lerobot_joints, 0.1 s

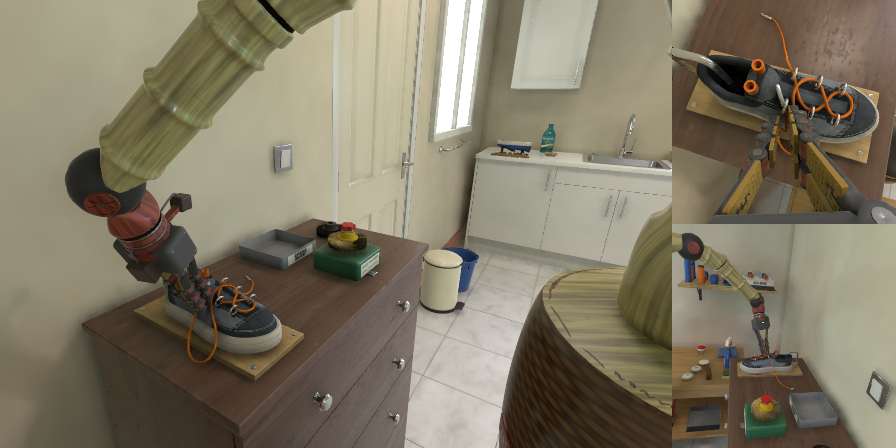R joints -2 27 56 48 -37 56 -62, 703 -116 97, -1 -50 -87, -100 4 -2, 12. Torso joints 419. Base. Camera 354 389 440, 18 -92 -33, -98 -20 1
{"j1.pos": -1.8, "j2.pos": 27.5, "j3.pos": 55.6, "j4.pos": 48.2, "j5.pos": -36.8, "j6.pos": 55.8, "j7.pos": -62.4, "grip.pos": 9, "t1.pos": 418.5, "forward.pos": 0.0, "left.pos": 0.0, "turn_left.pos": 0.0}

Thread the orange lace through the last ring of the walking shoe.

{"j1.pos": -2.2, "j2.pos": 26.0, "j3.pos": 55.2, "j4.pos": 49.1, "j5.pos": -36.2, "j6.pos": 56.8, "j7.pos": -62.8, "grip.pos": 9, "t1.pos": 418.6, "forward.pos": 0.0, "left.pos": 0.0, "turn_left.pos": 0.0}
